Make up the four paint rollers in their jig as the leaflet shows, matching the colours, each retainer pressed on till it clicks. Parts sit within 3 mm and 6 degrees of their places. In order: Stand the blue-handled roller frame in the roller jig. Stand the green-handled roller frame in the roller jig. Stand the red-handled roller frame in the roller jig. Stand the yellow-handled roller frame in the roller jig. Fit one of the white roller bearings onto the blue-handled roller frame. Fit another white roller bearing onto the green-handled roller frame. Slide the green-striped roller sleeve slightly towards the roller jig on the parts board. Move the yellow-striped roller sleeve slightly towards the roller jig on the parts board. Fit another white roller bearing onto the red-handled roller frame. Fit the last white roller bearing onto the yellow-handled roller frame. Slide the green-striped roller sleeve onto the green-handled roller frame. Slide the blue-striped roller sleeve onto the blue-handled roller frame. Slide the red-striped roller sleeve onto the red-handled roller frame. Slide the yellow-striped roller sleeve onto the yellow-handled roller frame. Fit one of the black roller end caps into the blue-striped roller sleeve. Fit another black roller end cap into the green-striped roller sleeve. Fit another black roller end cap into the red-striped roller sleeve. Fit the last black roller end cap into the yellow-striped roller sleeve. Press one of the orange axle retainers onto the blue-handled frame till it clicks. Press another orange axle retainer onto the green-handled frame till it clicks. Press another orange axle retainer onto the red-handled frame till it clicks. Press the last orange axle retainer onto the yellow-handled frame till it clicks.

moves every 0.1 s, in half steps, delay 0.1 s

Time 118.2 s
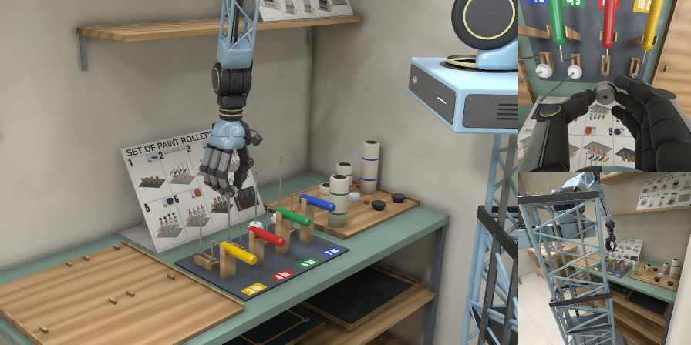C518 R483637637499600500431499428032t500472676i530524678m500528679r470524678e509461601

R500510500
R500510498
R500508498
hold
R500498500t500503499
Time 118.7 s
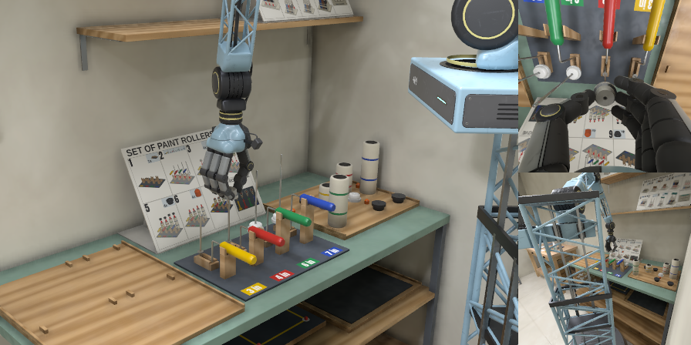C518 R483639637499600500431499428032t500472676i530524678m500527678r470524678e508463602

hold
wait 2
R500500500
hold
R500494500
R498484500500502502500
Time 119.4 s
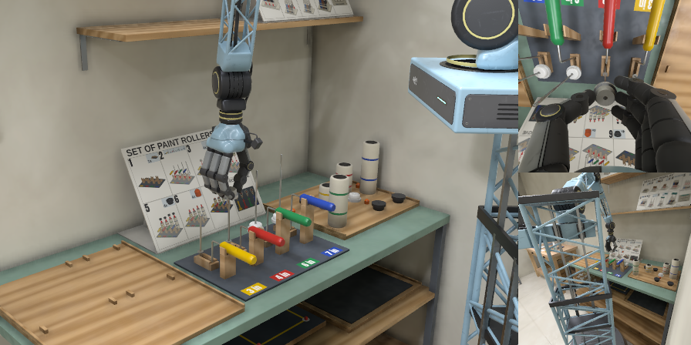C518 R483639637499600499431499428032t500472676i530524678m500528678r470524678e508463602

R493480506
R485482516500500500500
R482490519500500498500
R483496516
R492498508501500498500
